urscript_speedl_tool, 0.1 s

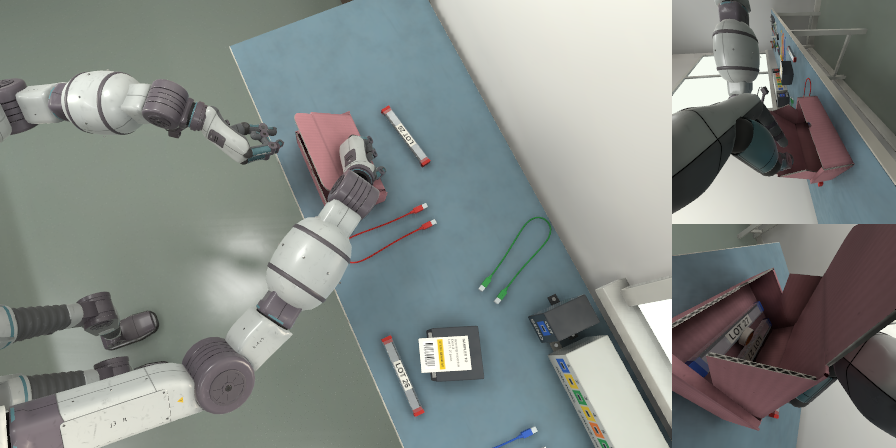R 107 1237 486, 56 79 24, -40 0 92, 20, tips 21 30 153, 23 86 155, 9 54 93. L -140 1165 514, 78 50 38, -49 11 87, 4, tips 21 -41 153, 24 -76 155, 8 -54 92. Base. Camera 2123, 1 97 25, 100 -1 0

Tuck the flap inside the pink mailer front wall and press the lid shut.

speedl(in_tool([0.000, 0.000, 0.000, 0.00, 0.00, 0.00]), a=5) # right
rq_move(211) # right
set_thumb([0.000, 0.000, 0.000]) # right
set_index([0.000, 0.000, 0.000]) # right
set_middle([0.000, 0.000, 0.000]) # right
speedl(in_tool([-0.025, -0.064, -0.062, -0.27, 0.37, -0.87]), a=5) # left
rq_move(255) # left
set_thumb([0.000, -0.050, -0.020]) # left
set_index([0.012, 0.060, -0.020]) # left
set_middle([0.000, -0.001, -0.015]) # left
set_base([0.000, 0.000, 0.00])
